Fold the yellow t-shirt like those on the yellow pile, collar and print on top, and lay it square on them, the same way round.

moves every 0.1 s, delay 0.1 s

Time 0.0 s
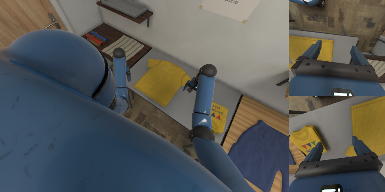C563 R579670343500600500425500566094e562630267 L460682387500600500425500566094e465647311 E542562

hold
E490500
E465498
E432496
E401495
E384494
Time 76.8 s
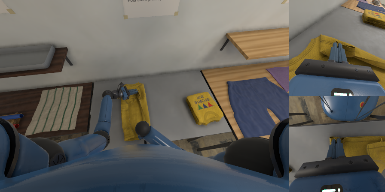C561 R506703285516599503404516477004e563654240 L483693371583536542545501411003e443651269 E500560

R498500499500502496500 L492502499504497492500
R499500499500503497500 L493501499503497493500
R499500499501502497500 L494501500503497494500
R499500499501501498500 L495501500502498495500
R499500500500501499500 L497500500501499497500
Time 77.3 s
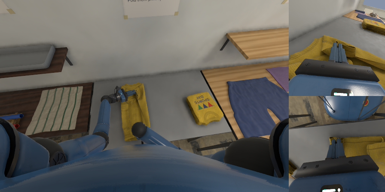C561 R505703285521598504404522481004e561654242 L479694370585522548549500413003e442651269 E500560

R500500500 L499500500501499499500
hold
hold
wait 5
R499500500500501500517 L499500500500500499510
R498500500500501501524 L499500501500500499523
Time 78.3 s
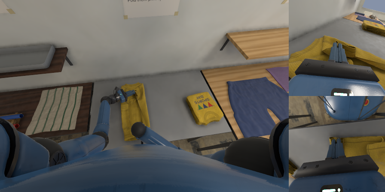C561 R505703285522598503404522481004e560654242 L479694370585521549550500413003e442651269 E500560

R496500499499500502500 L498499500
R495500499499500502500 L498499499500500500536
R495500500500501503500 L497500499
R494500499500502504500 L497500499
R493500499500502504500 L497500499
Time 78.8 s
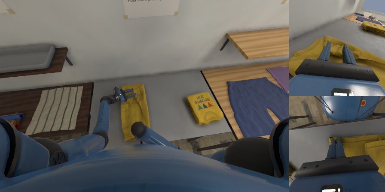C561 R502703285516599502403517483004e560654242 L478694370585520549550500413039e442651269 E500560

R491500499500501505500 L497500499
R490500499499501506500 L496500498
R489500499499502506500 L496500497
R488500500499502507500 L495500496500500501500
R488500500499502507500 L494499496499500501500
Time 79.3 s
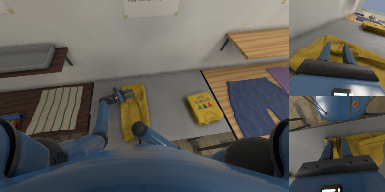C561 R497703284507600500401507485028e560654242 L476694369585521549550500413039e441651268 E500560

R488500500500501507500 L491499494498500502500
R489499500500500506504 L488499493498500503503
R491496502499500505500 L488497492499500503500
R492492505499500503508 L487495493499500503500
R495489509500500500500 L487495495497500504500
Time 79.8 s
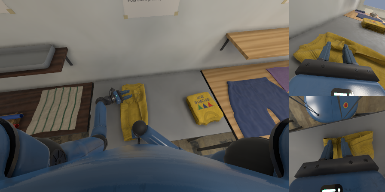C561 R491702285496600499401496487033e559654242 L470693366584526548550500413042e441652264 E500560

R498486512 L488495496496499506500
R503485516500500498500 L488494497495498508500
R506485520500500497500 L488493497494497510500
R508487522501500497500 L488491497493496511500
R510490523501500498500 L488489498493496511500
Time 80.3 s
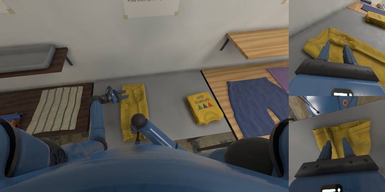C561 R492694294499600499401499487036e553654247 L463690363577542548553499415042e442653259 E500560

R510494521 L489487498493497510500
R509496518 L490487498494497510500
R507497513 L493490499496498508500
R504497508 L496493499497498505500
L498495500
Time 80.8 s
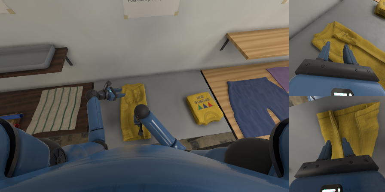C561 R496692303500600500401500487036e551654249 L458684362565560546558500419042e442653258 E500560

R501500501
R500500500
L500500500
hold
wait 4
L500500501 B503499504
